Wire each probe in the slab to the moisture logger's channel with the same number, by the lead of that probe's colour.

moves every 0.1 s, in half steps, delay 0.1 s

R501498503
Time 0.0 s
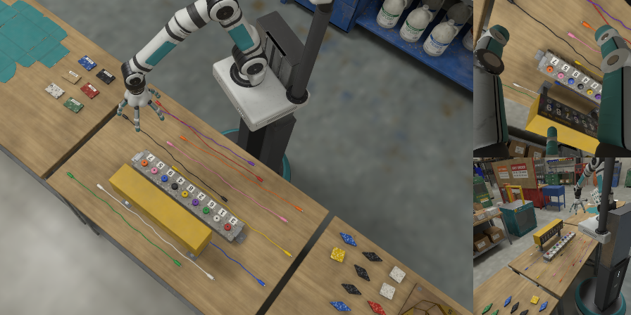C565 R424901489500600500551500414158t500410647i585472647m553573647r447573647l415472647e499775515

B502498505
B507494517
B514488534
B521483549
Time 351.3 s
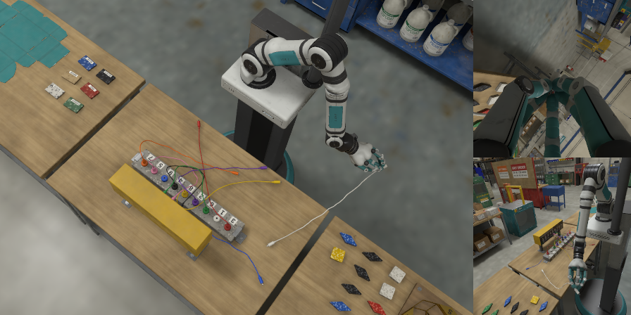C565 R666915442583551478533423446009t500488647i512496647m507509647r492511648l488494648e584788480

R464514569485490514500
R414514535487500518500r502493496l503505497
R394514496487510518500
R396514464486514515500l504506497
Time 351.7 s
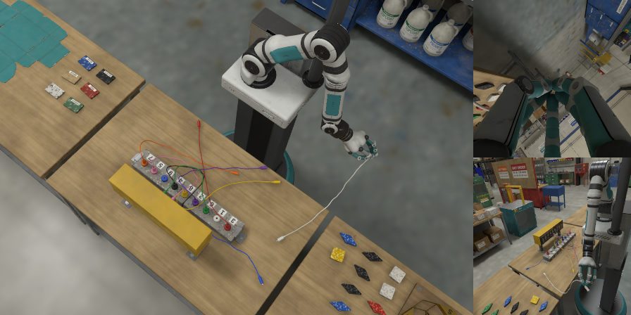C565 R657919455578558476545422456009t500488647i512496647m507509647r493511647l488495647e586785486

R406514438485518514500r502492496
R416514423484520516500l504507497
R420512418482522515500
R419512420482522515500r502491496
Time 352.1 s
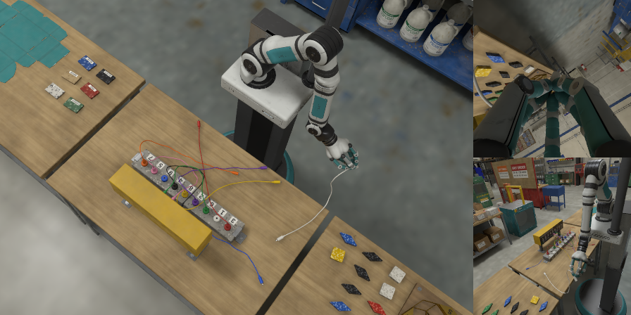C565 R637922441567562460548422459009t500488647i512496647m507509647r493511647l488495647e580783482

R416512423484522516500l504508497
R415510424485522517500r502491495
R410510429487522518500
R407510434487522518500r502490495
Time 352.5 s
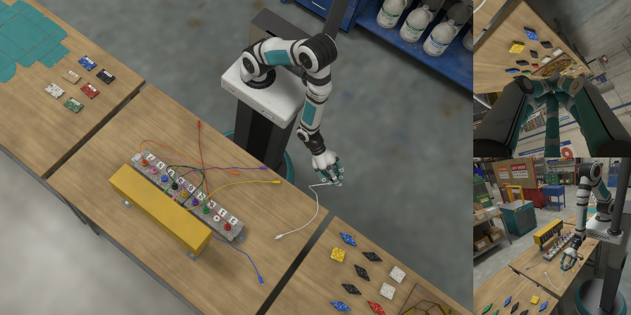C565 R619925424552564444551423461009t500488647i512496647m507509647r493511647l488495647e575784476

R405510437487522518500l505509497
R402510442489522519500
R399510447492522521500r502489495l505509496
R396508453492522521500
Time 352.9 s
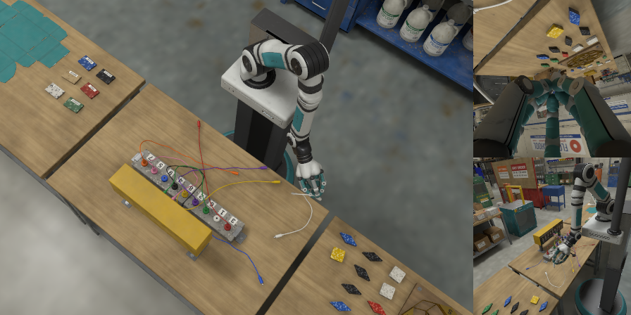C565 R598927411534565432555427459009t500488647i512496647m507510647r493511647l489495647e569786469

R393508458492522521500l505509496
R397508465496520519500
R435506480497514512500r501488494l505510495
R476500493
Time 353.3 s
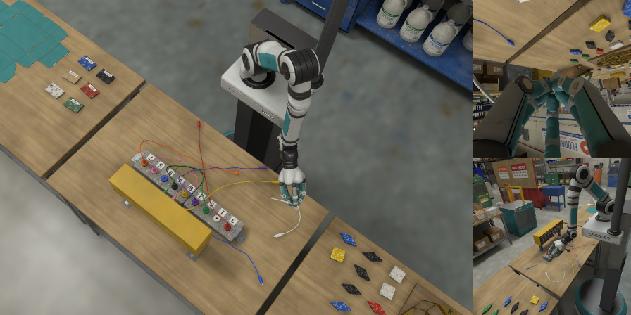C565 R577929403516566426559434453009t500488647i512496647m508510647r493511647l489495647e562787464

hold
Rr501488494
R499498502r501487494l505511495
R471502494500504504500
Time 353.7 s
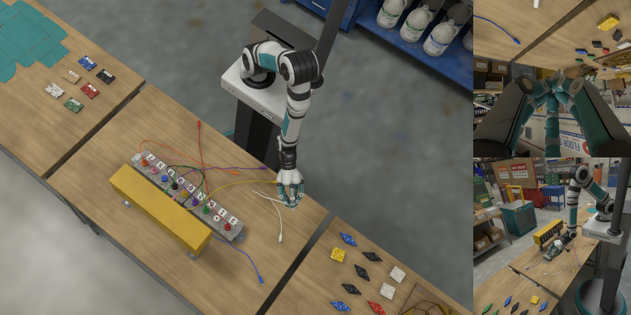C565 R576929402514566426559434453009t500488647i512496647m508509647r494511647l489495647e561788464

R426506484500512512500
R396510480499520518500
R386512484501522519500
R387514492503522518500r501486493l505512495
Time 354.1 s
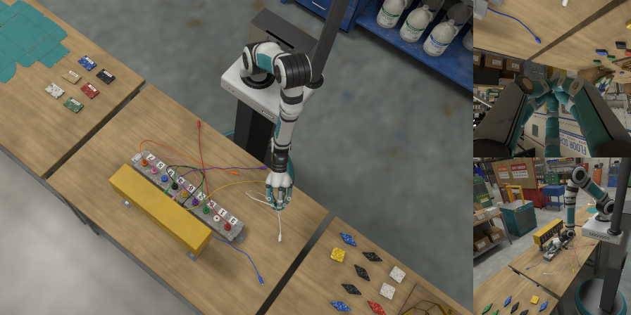C565 R560931399500566425560440447009t500488647i512496647m508509647r493510647l489495647e556789461

R387514499505522519500
R388510506505522519500
R386504512504522516500
R386500517504524516500
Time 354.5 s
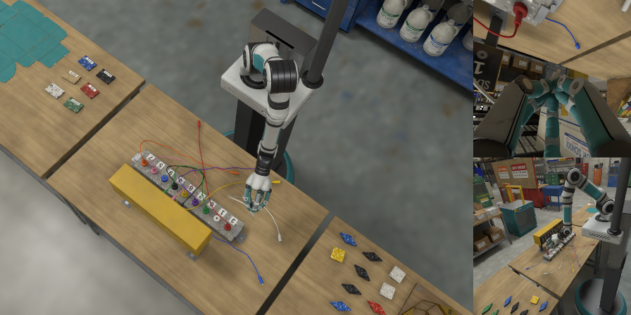C565 R535934399480568429558450436009t500488647i512496647m508509647r493510647l489495647e547791457

R387498519505524515500r501485493l506513495
R397514518506522513500
R410538515509518512500l506513494
R438562510512512512500
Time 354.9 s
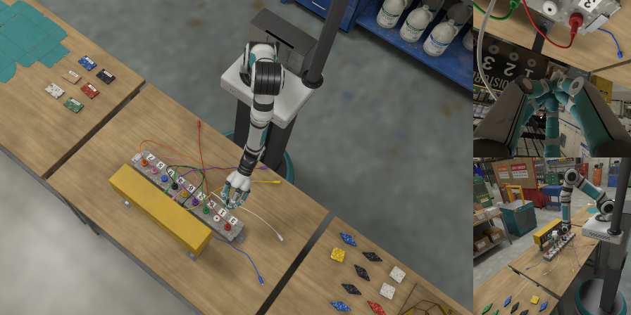C565 R512937402463568436551458425009t500488647i512496647m508509647r493510647l489495647e536792455

R468574502511506509500
R488568500509502505500
R497548501506502501500r501484492l506514494
R499532502
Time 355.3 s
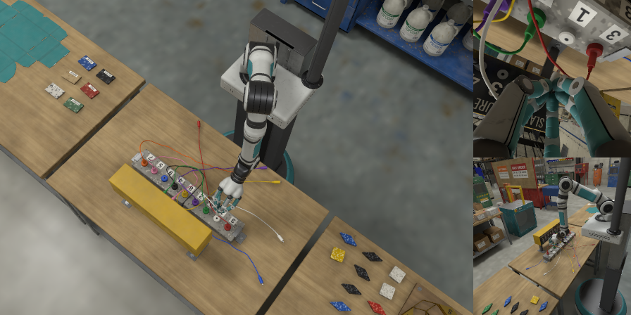C565 R505951402457570443550466420008t500488647i512496647m508509647r493510647l489495647e532804446

R499526502503500499500
R499524502
R499518502
R499510502
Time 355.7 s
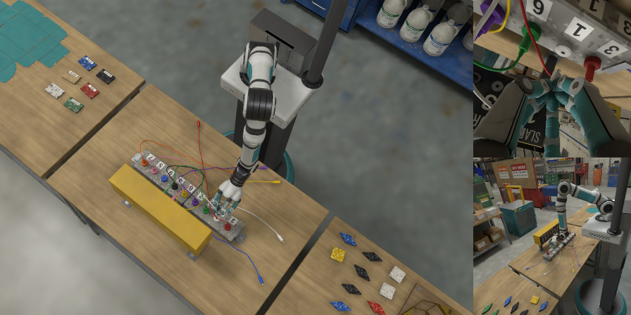C565 R505957402457572445550468420008t500488647i512496647m508509647r493510647l489496647e532810443

R501504503r501483492l506515493
hold
hold
Rr501483491
R500506504502500504500
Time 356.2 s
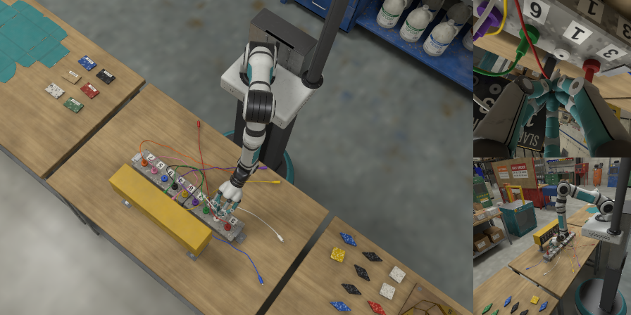C565 R505958402457572445550468420008t500488647i512496647m508509647r493510647l489496647e532812442

R499514506504500509500
R499518506r500483491
R498516503501500503500l506516493
R498514503
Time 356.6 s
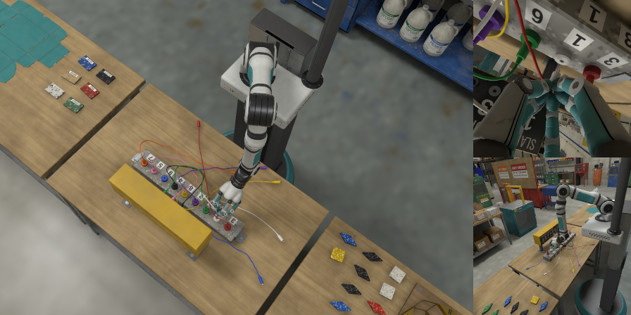C565 R505961403454571446551471419008t500488647i512496647m508509647r494510647l489496647e533815440

R499512502
R501510503l507516493
R501506503
R500506504
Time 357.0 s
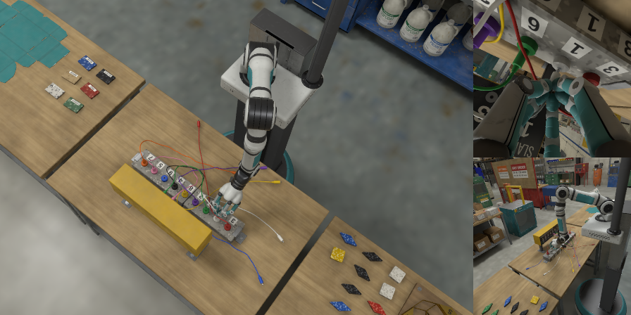C565 R505964403454571446551472419008t500488647i512496647m508509647r493510647l489496647e533818439

R501506505r500482491
hold
hold
hold
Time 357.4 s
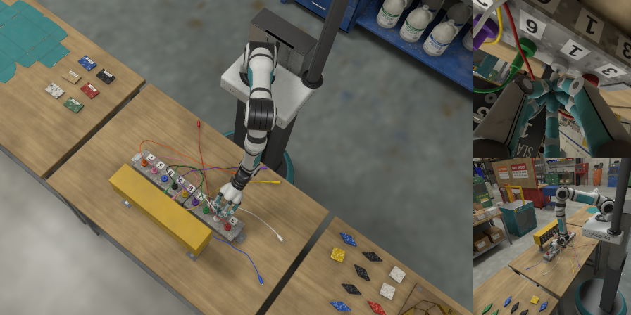C565 R505965403454570446551471419009t500488647i512496647m508510647r493510647l488497647e534819439

R498498503r501481490
R498492503l508515492
R499486502
R501480503l509515492
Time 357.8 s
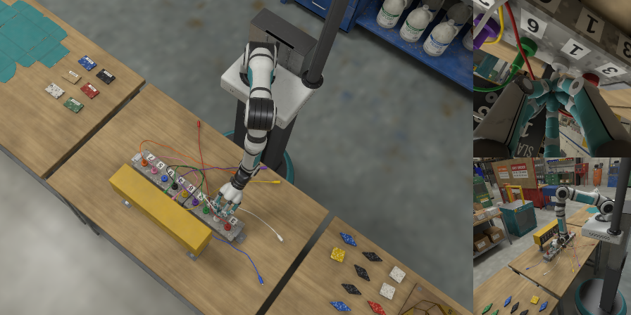C565 R505964403454571446551472419008t500488647i512496647m508510647r493510647l488496647e533818439

R501476503r500481490
R500476504
R498476503
R499480502
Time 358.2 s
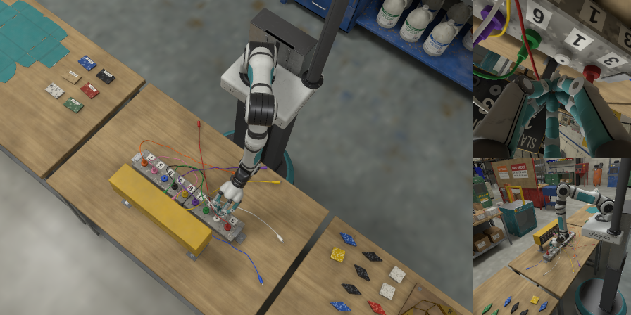C565 R505960403454571446551472419008t500488647i512496647m508510647r494510646l489496647e534814441

R499486502r500480490
hold
hold
hold
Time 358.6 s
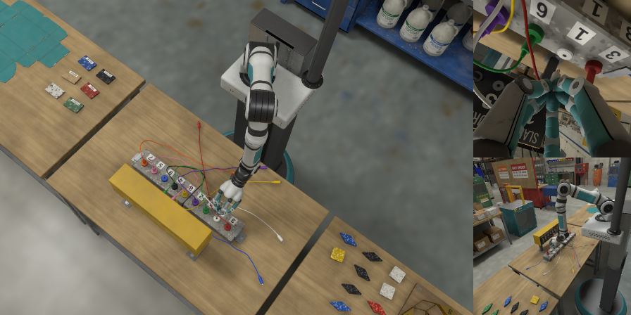C565 R505957403454571446551472419008t500488647i512496647m508509647r494510646l489496647e534811442

R498512499502500501500l509516492
R496524495
R498526496
R498520499
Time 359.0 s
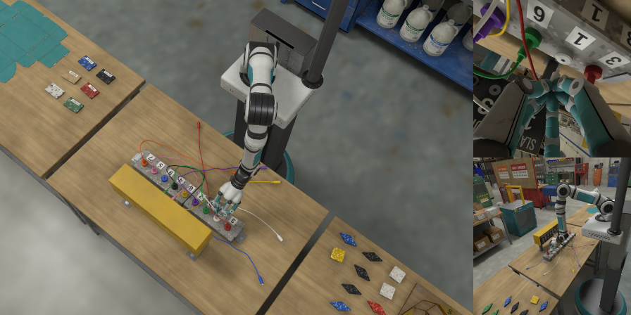C565 R504961402454571447551473419008t500488647i512496647m508510647r494510647l489496647e533814441

R499514502
R500510504r499480490l510516491
R500508504
R501508503
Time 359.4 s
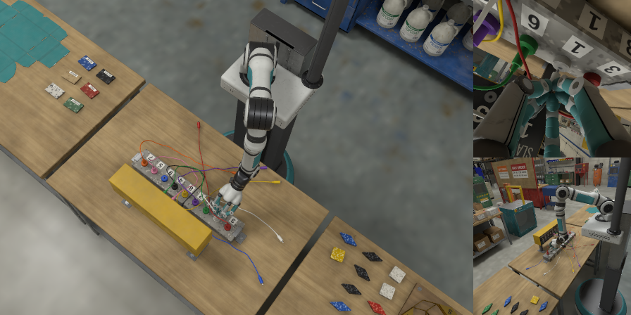C565 R504964402454571447551473419008t500488647i512496647m508510647r494510647l489496647e533818439

R501508503
R500510504
R500510504
hold
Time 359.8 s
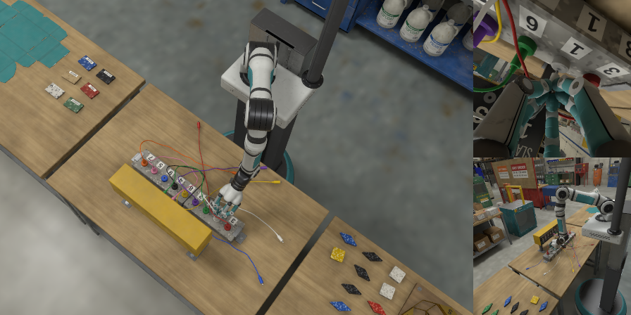C565 R504965402453570446552472419009t500488647i512496647m508510647r493510647l488497647e533819438

Rr500479490
Rl512515490
hold
R498502503
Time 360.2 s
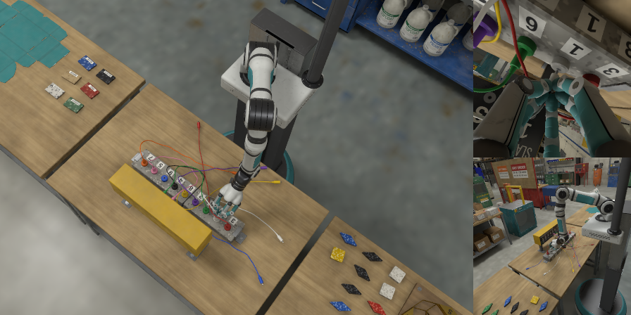C565 R505965402453570446552472419009t500488647i512496647m507510647r492510647l487497647e534819438

R498496503r501479489
R499490502l513515489
R499484502
R498476503
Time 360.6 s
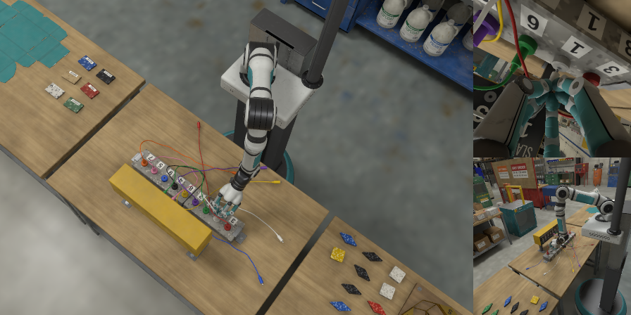C565 R504964402454571447551473419008t500488647i512496647m508510647r493509647l489496647e534818439

R500474504l512516489
R501476503
R501480503l512517489
R498488503
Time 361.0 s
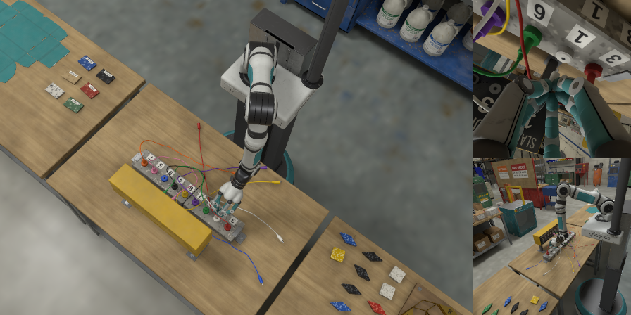C565 R505959402454571447551473419008t500488647i512496647m508510647r494509646l489496647e534813441

R499494502
hold
Rr499481490
hold
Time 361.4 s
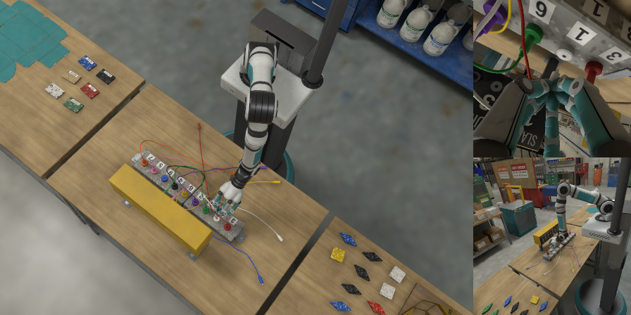C565 R504958402454571447551473419008t500488647i512496647m508510647r494509646l489496647e534812442

Rl512518489
R501506503
R503514502
R503518502r499482490
R501518503l513518489
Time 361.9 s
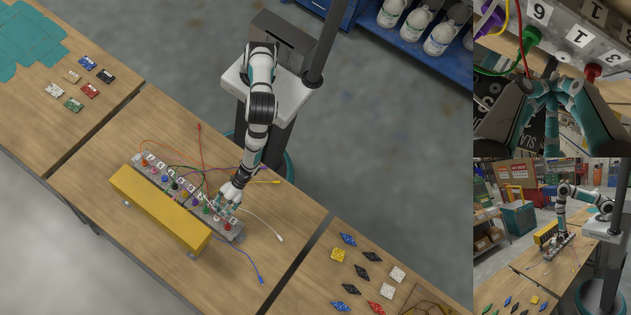C565 R505960402454571447551473419008t500488647i512496647m508510647r494509646l489496647e534814441

R501516503
R501512503
R501510503r498481491l512518489
R500508504
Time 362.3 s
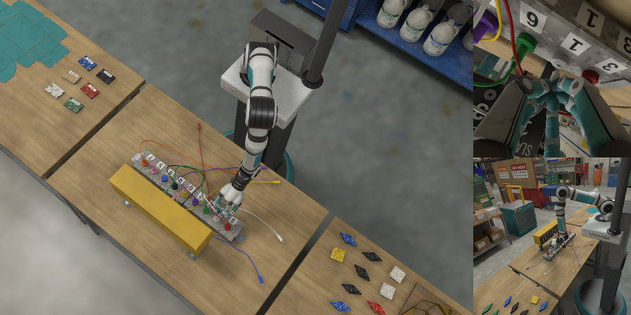C565 R505964402454571447551473419008t500488647i512496647m508510647r494509646l489496647e534817439

R500506504
R500508504r498481491
hold
hold
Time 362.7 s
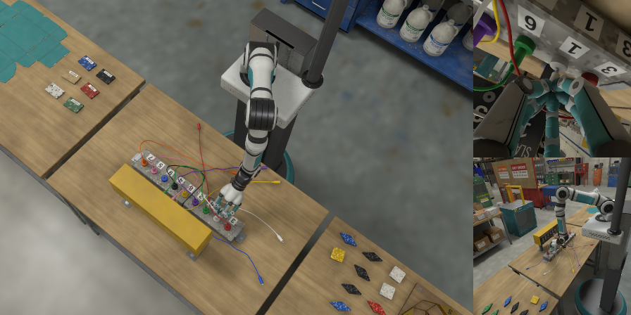C565 R505965402454571446551472419008t500488647i512496647m508510647r494510647l489497647e534819439

R500500504l513517488
R500494504
R498488503
R499482502
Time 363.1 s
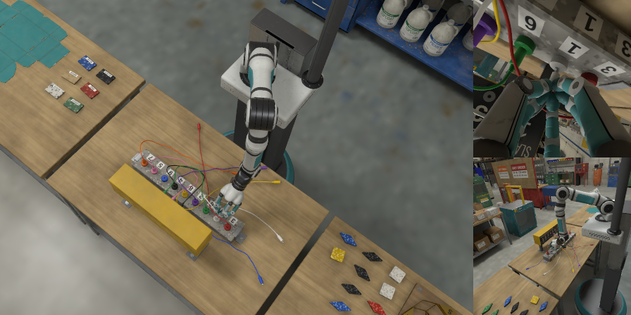C565 R505964402454571447551472419008t500488647i512496647m508510647r494510647l489497647e534818439

R501476503r498480490
R500474504
R501476503r497480490
R501480503
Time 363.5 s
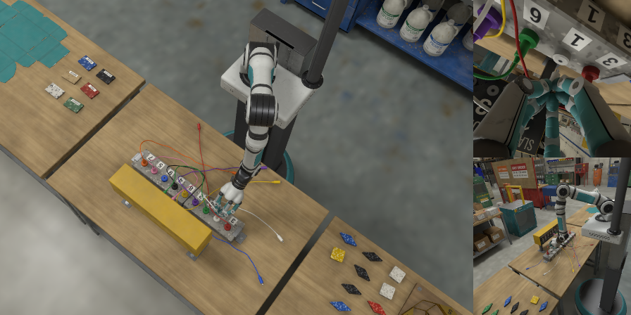C565 R505960402454571447551472419008t500488647i512496647m508510647r494510647l489497647e534814441

R499488502
hold
R498498503
hold
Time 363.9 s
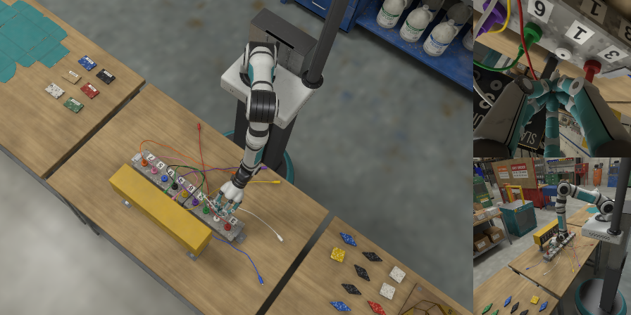C565 R505958402454571447551473419008t500488647i512496647m508510647r494510646l489497647e534811442

hold
R501498503
R499504502l512517487
R496514502
R495522504
R498520503r496480491l512517488
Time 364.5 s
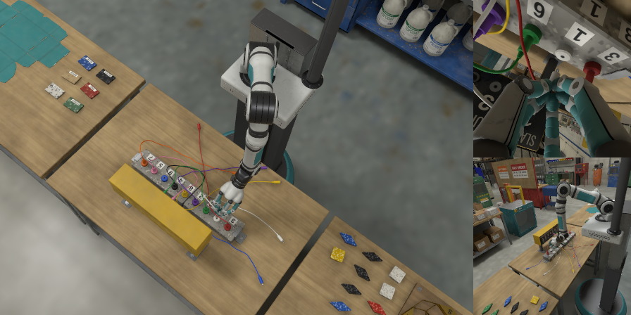C565 R505959402454571447551473419008t500488647i512496647m508510647r494509646l489496646e534813441

R500518504
R501512503
R499510502
R499508502l513518488
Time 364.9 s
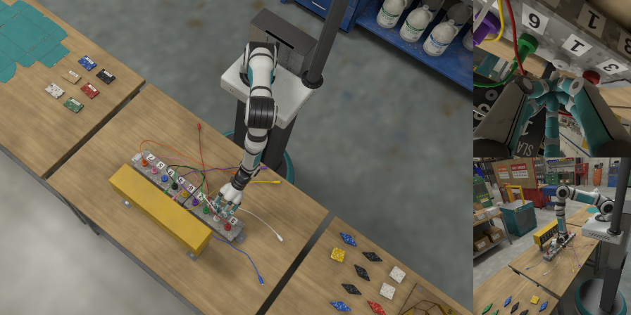C565 R505963402454571447551473419008t500488647i512496647m508510647r494509646l489496646e534817439

R501508503r496481492
R501508505
R501508505l513518488
R500508504l514518488
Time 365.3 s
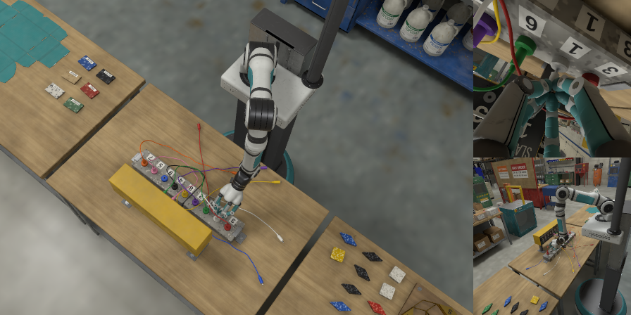C565 R505965402454571446551472419008t500488647i512496647m508510647r493509647l488496647e534819439

hold
Rm499499499
Rl515518487
R500504504l516517487
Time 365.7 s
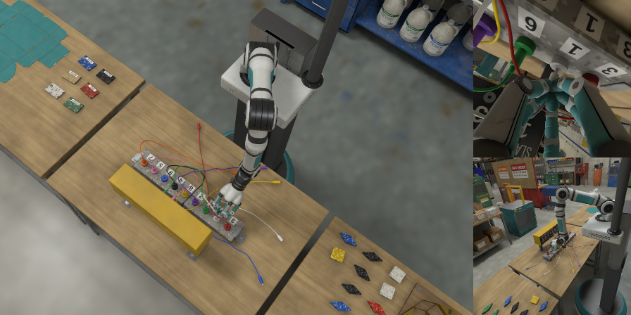C565 R505965402453570446552472419009t500488647i512496647m507510647r492510647l487497647e534819438

R500498504
R498492503
R498486503r498480490l516517487
R498480503l516517487
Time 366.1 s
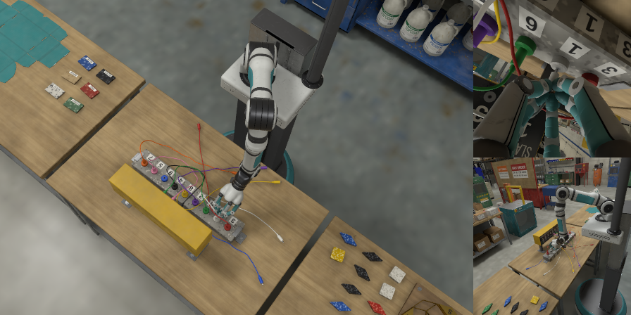C565 R505964402454571447551473419008t500488647i512496647m507510647r493509647l488497647e534818439

R500474504
R501474503
R501476503
R500484504
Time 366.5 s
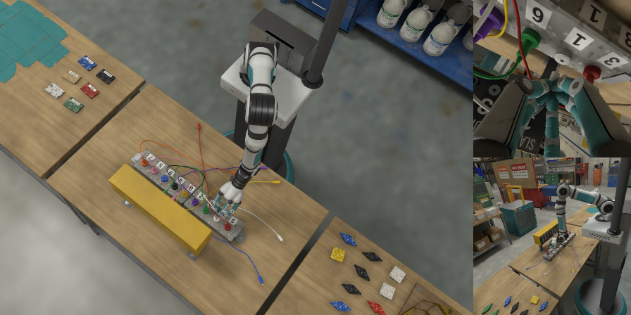C565 R505960402454571447551472419008t500488647i512496647m508510647r494509647l489497647e534813441

hold
R499496502
hold
hold
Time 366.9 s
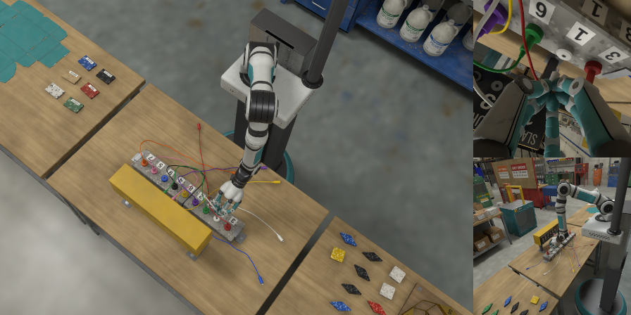C565 R505958402454571447551473419008t500488647i512496647m508510647r494509647l489497647e534812442

hold
Rr496480490l516517486
hold
hold
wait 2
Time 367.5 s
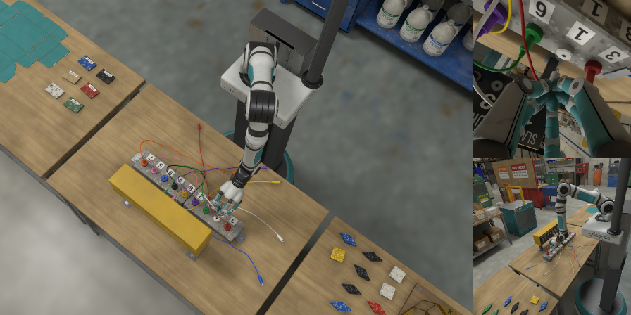C565 R505958402454571447551473419008t500488647i512496647m508510647r494509646l489497647e534812442

hold
hold
hold
Rr495480491l516516486
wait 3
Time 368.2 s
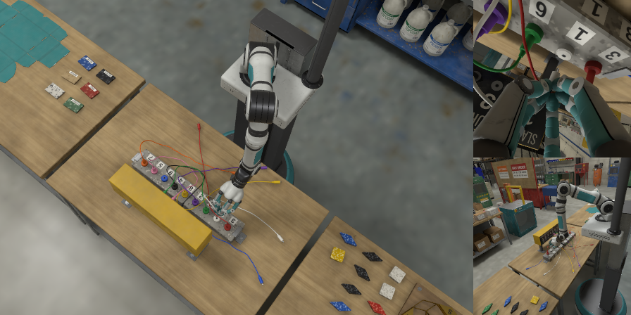C565 R505958402454571447551473419008t500488647i512496647m508510647r494509646l489496647e534812442

R501508503497500501500
R501516503496500500500
R499520502496500500500
R499518502496500500500
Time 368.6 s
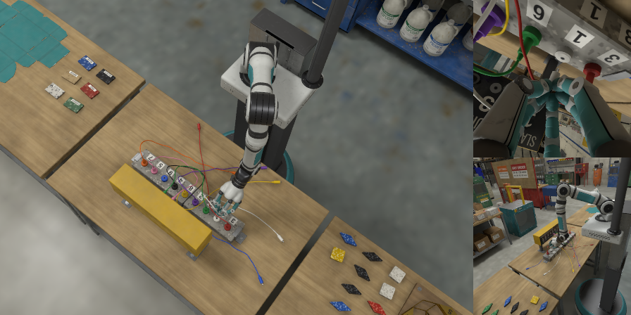C565 R505960402454570446551471419008t500488647i512496647m508510647r494509646l489496647e534814441

R500516504
R500512504498500499500r494479491
R499506502
hold
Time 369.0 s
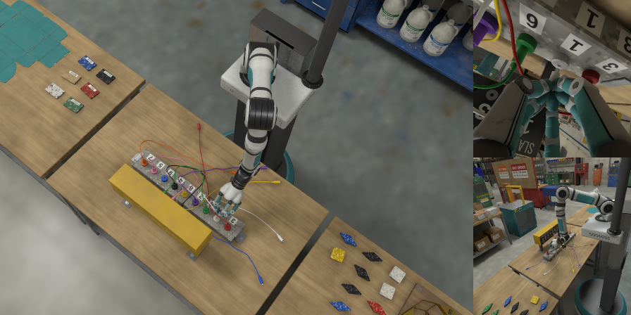C565 R505964402454569445551470420008t500488647i512496647m508510647r494509646l489496647e534818439

hold
Rr494480491
hold
R501498505
hold
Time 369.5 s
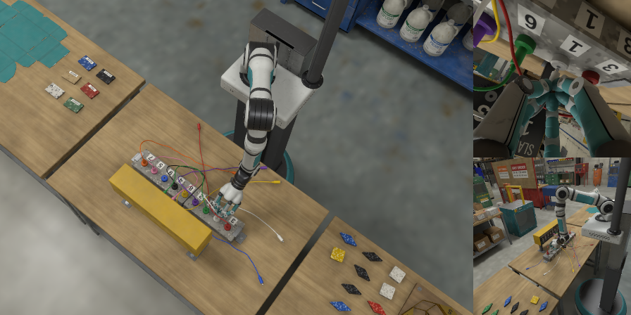C565 R505964402454569444551469420008t500488647i512496647m508510647r494509647l489496647e534819439

R501500505
hold
R501502503r493480491
R499504502
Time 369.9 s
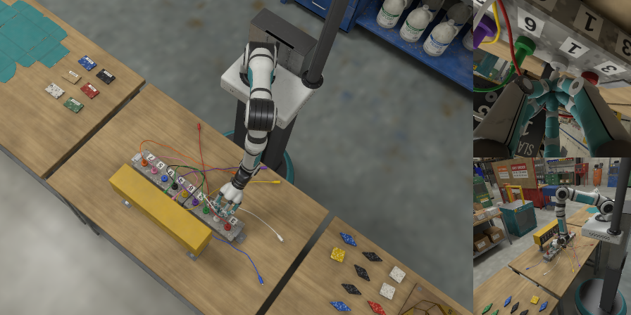C565 R505964403454569444551469420008t500488647i512496647m508510647r494509647l489496647e534819439

R499506502
R500506504l516517485
hold
R500504504
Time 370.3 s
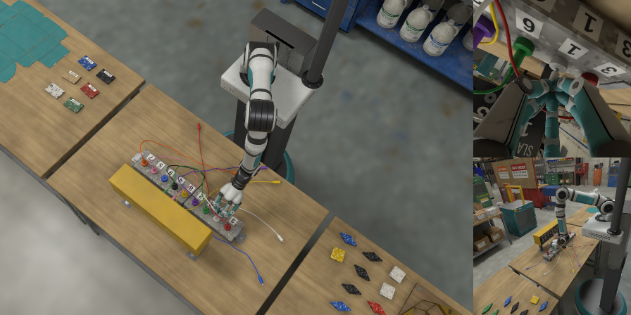C565 R505965402454569444551469420008t500488647i512496647m508510647r493509647l488496647e534820438

hold
hold
R498508503
R498514503l517517485
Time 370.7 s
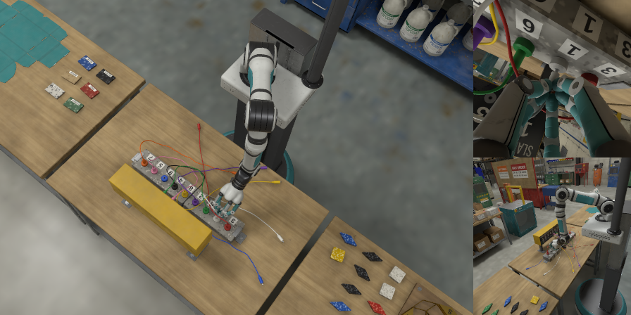C565 R505965402454569444551469420008t500488647i512496647m507510647r493509647l488496647e534820438

R498516503
R500516504l518516485
R499518506l520516484
R500520507r497479490
